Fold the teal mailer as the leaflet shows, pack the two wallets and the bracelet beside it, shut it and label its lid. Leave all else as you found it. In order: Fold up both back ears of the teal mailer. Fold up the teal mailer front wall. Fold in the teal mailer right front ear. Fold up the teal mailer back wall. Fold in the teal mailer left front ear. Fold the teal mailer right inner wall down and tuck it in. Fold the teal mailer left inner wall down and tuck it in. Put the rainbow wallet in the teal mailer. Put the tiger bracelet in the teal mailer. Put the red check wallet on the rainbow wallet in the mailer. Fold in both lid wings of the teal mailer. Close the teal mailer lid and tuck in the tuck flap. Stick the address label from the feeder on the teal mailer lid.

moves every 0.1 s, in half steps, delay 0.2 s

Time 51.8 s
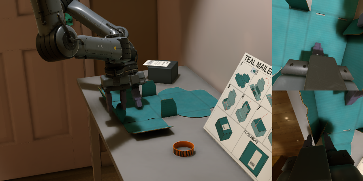C521 R475664632500600501595499531050e439583559 L495676661522589460406508466000e419577713

R503452495
R500472494
hold
R499500496
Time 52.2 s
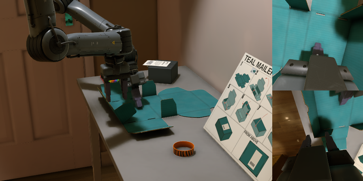C521 R475654631500600501595499531050e431585564 L495676661522589460406508466000e419577713

hold
hold
R513500502502516499460
R529498506506534498460
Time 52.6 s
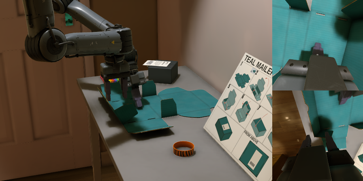C521 R475654631500600501595500531050e431585565 L495676661522589460406508466000e419577713

R540496506507546496460
R546498507507552496500
R554498510509554495460 L491526497504496499500
R560500511509554495500 L491524497506494494500
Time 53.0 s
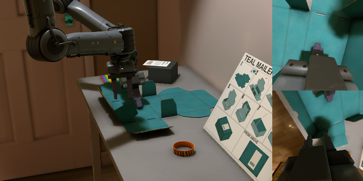C521 R484654633503600505600497499026e433585565 L495676661522589460406508466000e419577713

R566502511509556495500 L491524497506494492500
R574502515509556495500 L489522497506494492500
R576504514509554495500 L491522497506494492500
R576504514509554495500 L491520497506494492500
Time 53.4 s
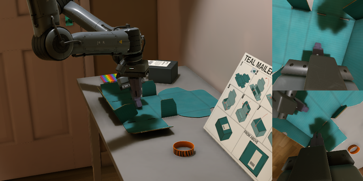C521 R499654636510599509591495458000e438584567 L495676661530589466409516462000e414578715

R576504514509556495500 L491520497506494492500
R576504514509556495500 L489520497504494492500
R576504514509554495500
R573506513507552496500 L489518497501498502500
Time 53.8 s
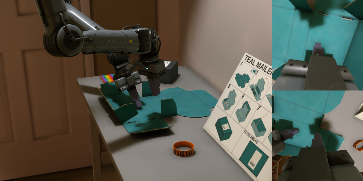C521 R516655640517598510565497424000e445583573 L495676661539588471412525460000e409579715

R567514513507546496500
R559522513505536496500
R545530509503522497500
R528530508
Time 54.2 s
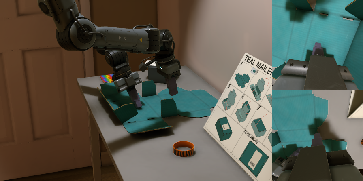C521 R531658643522597508535500406000e454580581 L495676661539587471413526459000e409580715

R511520501500502500500
R502506499
R497502499
hold
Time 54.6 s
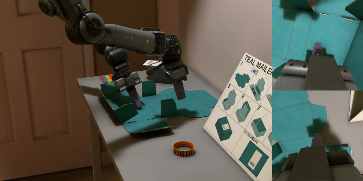C521 R536662644523597508531500405000e458578585 L495676661539587471413526459000e409580715

hold
hold
R497502499
R498502501
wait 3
R495526497
